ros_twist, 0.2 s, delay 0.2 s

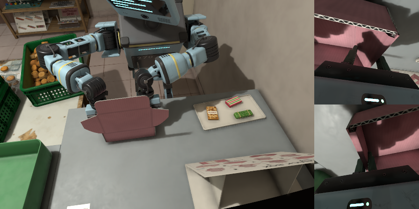R 578 -276 46, 27 1 -96, -3 100 0, 9. L 575 -68 49, 40 4 -92, -1 100 4, 52. Base. Camera 1121 -85 808, -64 6 -76, 12 99 -2

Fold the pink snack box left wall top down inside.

right_twist: {linear: {x: 0.000, y: 0.000, z: 0.000}, angular: {x: 0.00, y: 0.00, z: 0.00}}
right_gripper: {position: 0.000}
left_twist: {linear: {x: 0.002, y: 0.008, z: -0.017}, angular: {x: 0.20, y: -0.09, z: 0.00}}
left_gripper: {position: 0.012}
cmd_vel: {linear: {x: 0.000, y: 0.000}, angular: {z: 0.00}}
